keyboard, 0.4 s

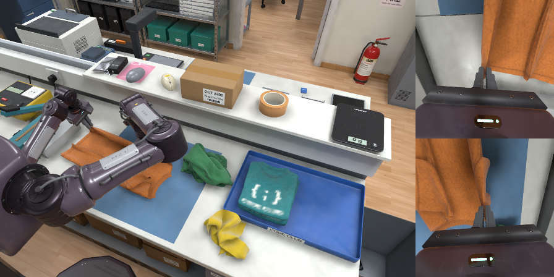R -233 891 803, 10 98 20, 46 -22 86, 4. L -566 913 982, 11 97 20, -46 22 -86, 5. Base. Camera 975, -1 72 70, 100 1 0

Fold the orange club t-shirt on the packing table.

R> a20 f17 s37 i4 l2 x2 L> a11 f12 s22 i4 l2
